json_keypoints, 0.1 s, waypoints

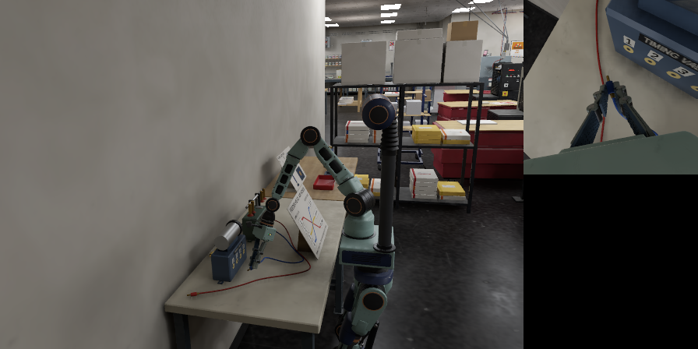R 483 147 934, 25 35 -90, 74 -67 -5, 15. Base. Camera -41 1718 1819, 28 -92 -27, -96 -28 -4
{"arm": {"points": [452.6, 105.4, 1041.9, 470.1, 158.8, 934.4, 495.7, 135.5, 932.6]}, "base": [0.0, 0.0, 0.000]}

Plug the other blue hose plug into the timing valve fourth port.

{"arm": {"points": [461.4, 87.9, 1043.4, 488.9, 129.2, 933.7, 501.3, 113.5, 932.7]}, "base": [0.2, 0.6, 0.000]}
